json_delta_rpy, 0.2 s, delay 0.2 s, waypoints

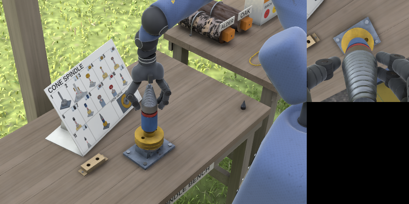R 654 -90 241, -3 -1 -100, -55 -83 2, 60, tips 0 -42 176, 15 41 178, -15 41 178. Base. Camera -255 856 1297, 53 -57 -62, -73 -69 1

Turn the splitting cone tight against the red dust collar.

{"arm": {"position": {"x": -2.1, "y": -0.5, "z": 0.6}, "rotation": {"roll": 0.2, "pitch": -0.3, "yaw": 41.0}, "thumb": {"thumb_x": 0.0, "thumb_y": 0.5, "thumb_z": 0.1}, "index": {"index_x": 0.0, "index_y": 0.1, "index_z": -0.1}, "middle": {"middle_x": 0.0, "middle_y": -0.2, "middle_z": 0.1}}}
